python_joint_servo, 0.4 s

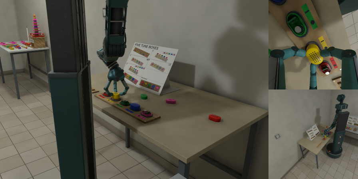R joints -109 12 70 -31 -107 -55, 27 315 35, -2 -1 -100, -94 33 1, 41, tips 0 -30 136, 25 15 137, -24 14 137. Torso joints 810. Base. Camera 162 -935 495, -2 95 -32, 100 3 0
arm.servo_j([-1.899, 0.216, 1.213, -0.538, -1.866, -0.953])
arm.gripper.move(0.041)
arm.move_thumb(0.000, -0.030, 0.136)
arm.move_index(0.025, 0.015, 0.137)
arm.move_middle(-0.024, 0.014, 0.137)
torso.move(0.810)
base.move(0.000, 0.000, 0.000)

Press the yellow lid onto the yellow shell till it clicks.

arm.servo_j([-1.899, 0.225, 1.160, -0.533, -1.825, -0.933])
arm.gripper.move(0.026)
arm.move_thumb(0.000, -0.018, 0.129)
arm.move_index(0.008, 0.004, 0.127)
arm.move_middle(-0.008, 0.003, 0.127)
